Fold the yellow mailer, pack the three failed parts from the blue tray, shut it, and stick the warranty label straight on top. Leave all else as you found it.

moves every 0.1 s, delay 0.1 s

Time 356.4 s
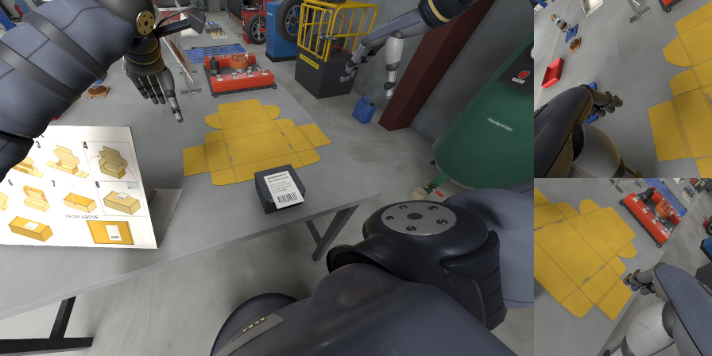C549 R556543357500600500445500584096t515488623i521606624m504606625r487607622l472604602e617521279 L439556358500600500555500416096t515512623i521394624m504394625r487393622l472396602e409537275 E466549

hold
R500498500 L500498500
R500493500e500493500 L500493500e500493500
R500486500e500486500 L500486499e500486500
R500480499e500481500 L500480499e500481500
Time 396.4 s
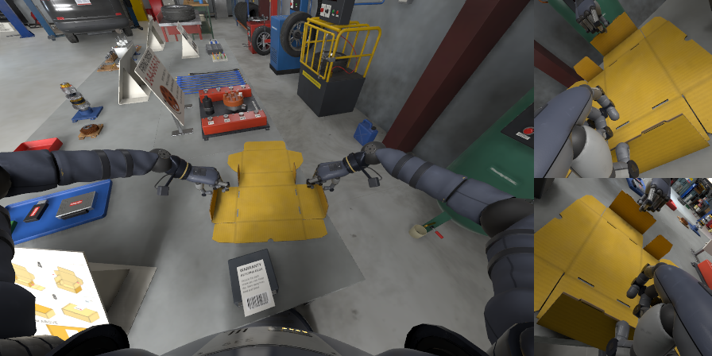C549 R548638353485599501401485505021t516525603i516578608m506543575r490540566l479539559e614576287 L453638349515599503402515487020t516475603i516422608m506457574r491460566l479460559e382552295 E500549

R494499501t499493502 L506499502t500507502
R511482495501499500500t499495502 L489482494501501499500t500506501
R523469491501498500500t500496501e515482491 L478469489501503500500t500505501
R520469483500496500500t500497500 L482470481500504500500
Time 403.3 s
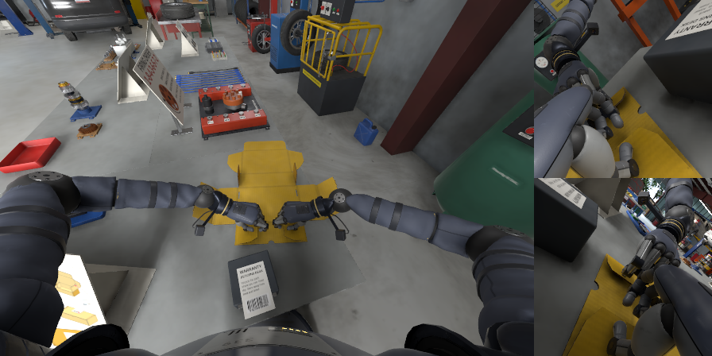C549 R513649319463593499407463497011t517528607i518564608m506543574r490540566l479539560e613590279 L491649318537593492409538519010t518471606i518436607m506457575r490460566l478461560e393571300 E500549

R506482500500500496500t499487501i499513500 L493481500501496505500t499513501i498487500
R513466501500500492500t497485502 L485464500502493508500t497515502
R518461501501500490500t498488500i499508499e515464504 L481459500502492510500t498512501
R519464500501500490500t499497499e512466503 L480463499500492511500t499503500
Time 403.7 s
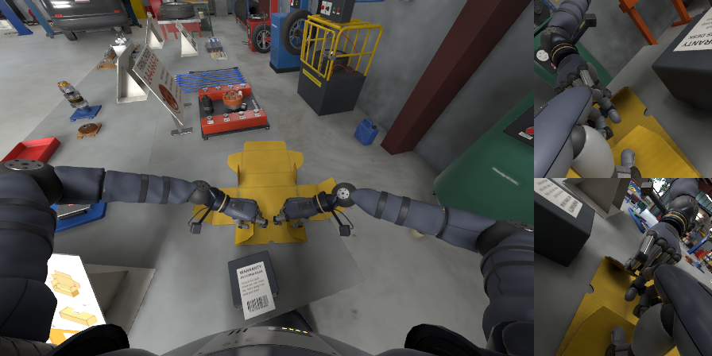C549 R516642319469595499405468497026t516519608i517575608m506543575r490540566l479539560e616584279 L487641318531595496406532514025t516482607i516425608m506457575r490460566l478461560e390560300 E500549

R516470502500500488500t501501499 L484471502500492512500t501499499
R512477504500500486500 L489478504500493514500
R510481504500500485500 L492483505500493515500t500498499
R508483504500500485500 L493485504500493514500t500499500e528451502
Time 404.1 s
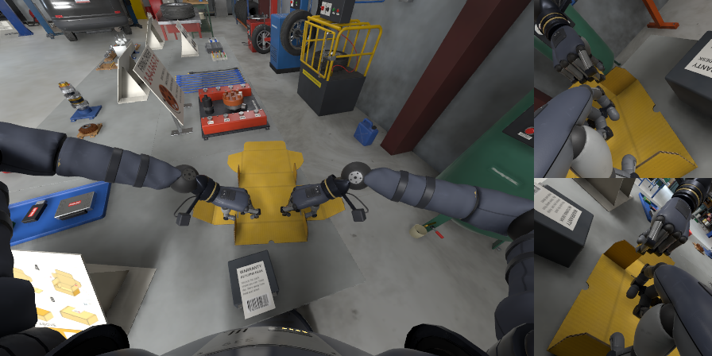C549 R524629321486599500401486497030t516516607i516577607m506543575r490540566l479539560e619571282 L480629319514599499401514503029t516484607i516423607m506457575r490460566l478461560e392535300 E500549

R504489502500499491500 L495490502500496509500e517473500
R501496501500499497500 L498496501500499504500e506491500
Le503499501
hold
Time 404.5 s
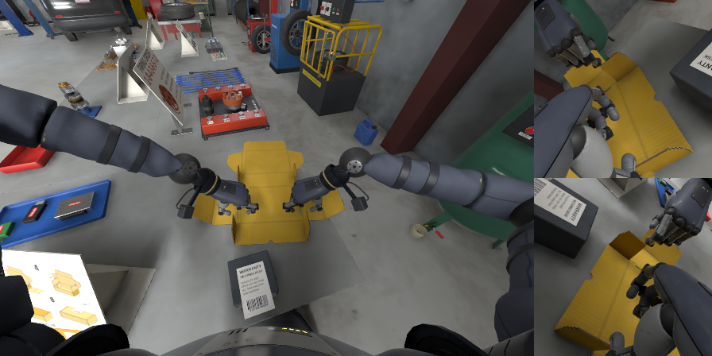C549 R526624322500600500400500496029t516516607i516577607m506543575r490540566l479539560e617566286 L477624320500600500400500496028t516483607i516423607m506457575r490460566l478461560e400521300 E500549

R500500500
hold
hold
hold
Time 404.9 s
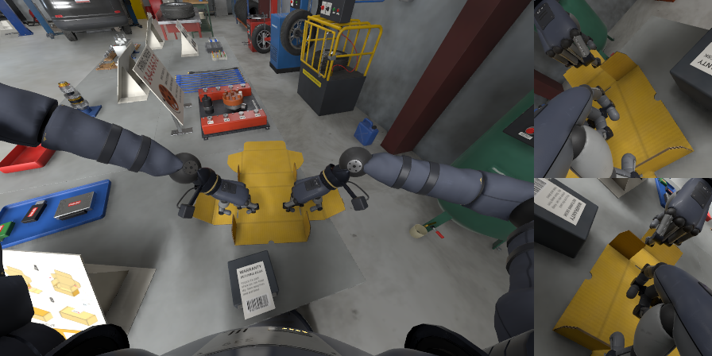C549 R526624322500600500400500496029t516516607i516577607m506543575r490540566l479539560e617566286 L477624320500600500400500496028t516483607i516423607m506457575r490460566l478461560e400521300 E500549

hold
R500500499
hold
hold
hold
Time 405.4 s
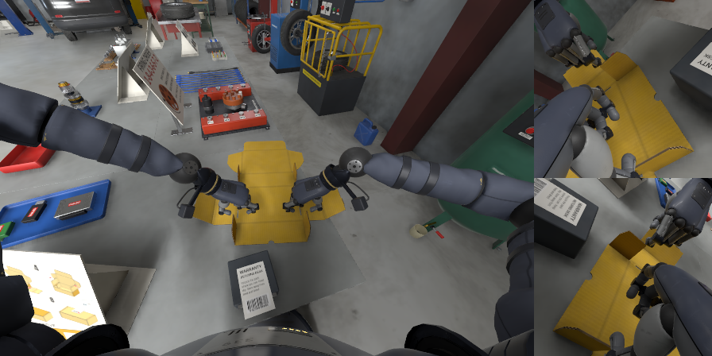C549 R526624321500600500400500496029t516516607i516577607m506543575r490540566l479539560e618566286 L477624320500600500400500496028t516483607i516423607m506457575r490460566l478461560e400521300 E500549

Lt500501501i499499502
Lt501504508i498493510
Lt501514515i498483516
Lt499523515i500478514
Lt499523508i501483507
Li501490500
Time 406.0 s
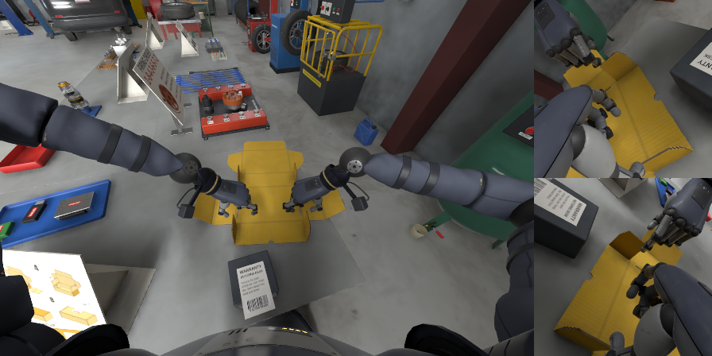C549 R526624321500600500400500496029t516516607i516577607m506543575r490540566l479539560e618566286 L477624320500600500400500496051t517497622i514405624m506457575r490460566l478461560e400521300 E500549

Lt499507499
hold
hold
hold
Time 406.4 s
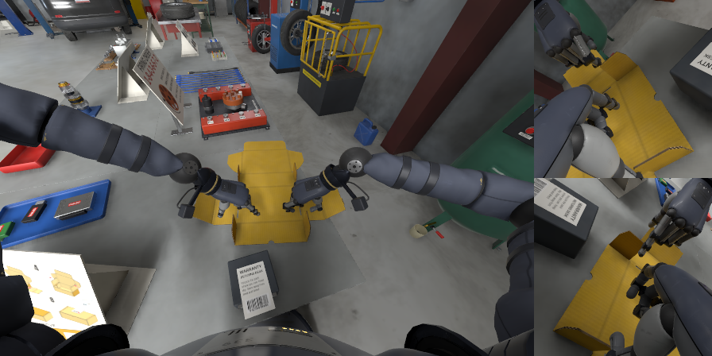C549 R526624321500600500400500496029t516516607i516577607m506543575r490540566l479539560e618566286 L477624320500600500400500496071t515512623i515395624m506457575r490460566l478461560e400521300 E500549

Rt500500501i499501502
Rt501496508i498507510
Rt502487515i498518517
Rt498478515i500522514
Rt499477508i501516506
Rt499486502i501510500
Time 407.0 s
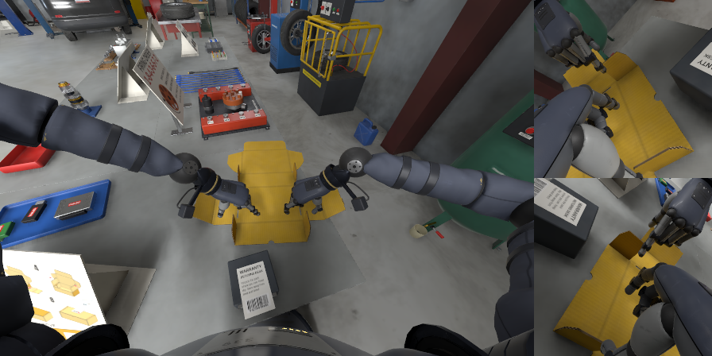C549 R526624321500600500400500496051t517504622i514596624m506543575r490540566l479539560e618566286 L477624320500600500400500496071t515512623i515395624m506457575r490460566l478461560e400521300 E500549

Rt499494499
Rt499497499
hold
R510499507500500502500t500512501i500492502 L506500507t500487501i500508501
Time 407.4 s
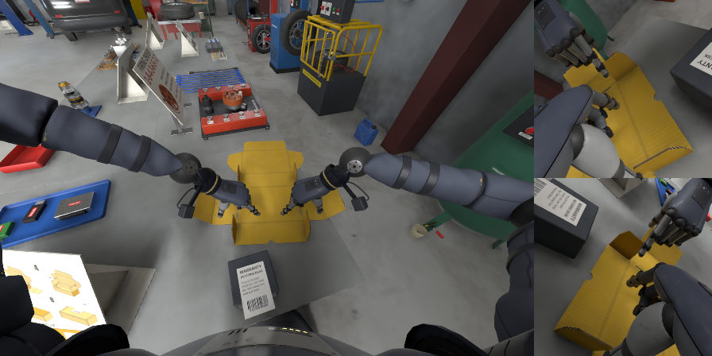C549 R526624321500600500400500496070t515489623i515606624m506543575r490540566l479539560e618566286 L477624320500600500400500496071t515512623i515395624m506457575r490460566l478461560e400521300 E500549

R527498519500500505500t500517502i500489502 L518501520t500484501i500512501
R541498527500501508500t500516501i500488501 L525505528t500486501i500512501
R546499530499501510500t500512500i500489500 L527510530t500495500i500507499
R545498530499500510500t500512500i500490500 L523516526t500492500i500502500m500500499l501500499
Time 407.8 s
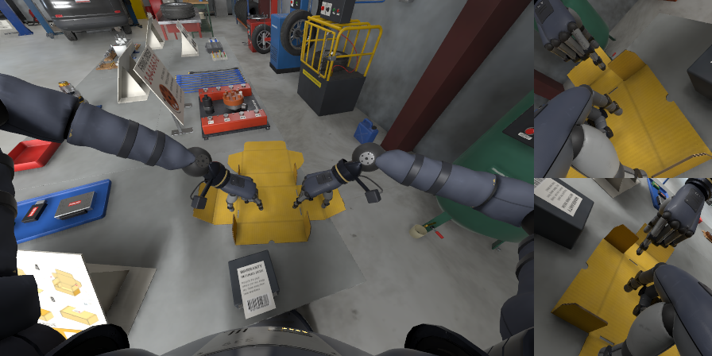C549 R536623328493600500400493496051t515503625i515594626m506543575r490540566l479539560e622567280 L484625327500600500400500496050t515498624i515408626m506457575r490460566l478461560e406524305 E500549

R543498529500499509500t500514500i500489500e504502493 L518523522t501482500i501513501m500500497r500500498l501499498
R541500526500499509500t500513500i500489500e501503497 L515528517t500495500i500504500m500500499r499500500l500500499
R540505524500500511500t500510500i500489500e498507501 L513531514t500505500i500499499m500500501r500500501l500500501
R539512520499500513500t500507500i500488500 L511531512l500500501
